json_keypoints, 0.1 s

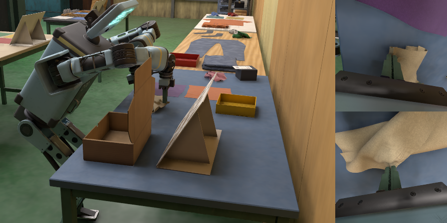R 532 -45 37, 0 -1 -100, 2 100 -1, 2. L 398 68 27, 33 0 -94, 94 -2 33, 2. Base. Camera 819 -1906 662, -14 93 -34, 99 16 3
{"right": {"points": [531.7, -43.5, 157.2, 531.7, -55.9, 37.3, 532.2, -33.4, 37.1]}, "left": {"points": [358.3, 67.8, 140.2, 408.3, 67.4, 30.5, 387.9, 67.9, 23.4]}, "base": [0.0, 0.0, 0.000]}

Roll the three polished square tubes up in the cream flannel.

{"right": {"points": [525.5, -47.2, 167.7, 527.0, -58.8, 47.6, 527.6, -34.9, 47.7]}, "left": {"points": [358.3, 67.8, 140.1, 409.0, 67.4, 30.7, 387.2, 67.9, 23.1]}, "base": [-0.1, 0.0, 0.000]}
